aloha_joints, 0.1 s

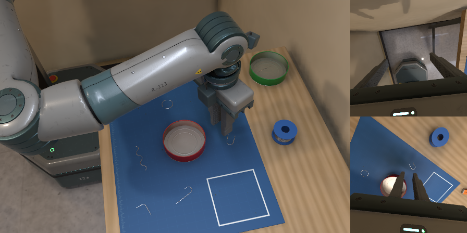R joints 51 78 -43 95 83 -96 -13, 520 -611 75, 5 1 -100, 43 -90 2, 25. L joints 97 7 -79 76 -86 103 -109, 638 -46 210, 0 0 -100, 0 -100 0, 128. Torso joints 627. Camera 385 -1010 734, 5 56 -83, 98 -19 -7
[1.685, 0.114, -1.381, 1.334, -1.508, 1.792, -1.903, 1.00, 0.887, 1.362, -0.751, 1.655, 1.442, -1.674, -0.223, 0.20, 0.627]

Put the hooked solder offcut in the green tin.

[1.685, 0.114, -1.382, 1.333, -1.508, 1.792, -1.903, 1.00, 0.803, 1.510, -0.760, 1.630, 1.526, -1.592, -0.349, 0.20, 0.627]
